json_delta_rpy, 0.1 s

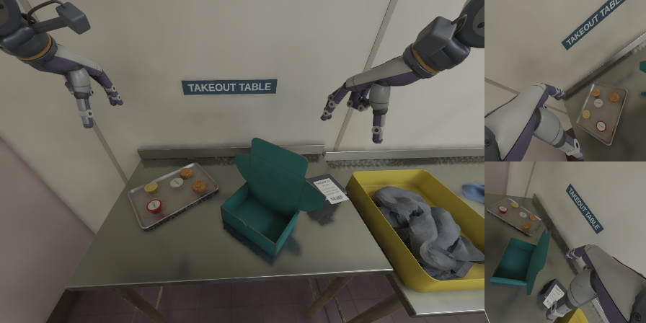R 481 -250 424, 0 0 -100, 86 50 0, 96, tips 15 -12 123, 23 106 124, 6 106 125, -10 40 71, -21 38 71. L 550 297 437, 0 0 -100, -100 0 0, 96, tips 15 12 123, 23 -106 124, 6 -106 125, -10 -40 66, -22 -39 59. Camera 135 -4 615, 77 -3 -64, -4 -100 0

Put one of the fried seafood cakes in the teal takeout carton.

{"right": {"ring": {"ring_x": -0.7, "ring_y": 0.7, "ring_z": -1.2}}}
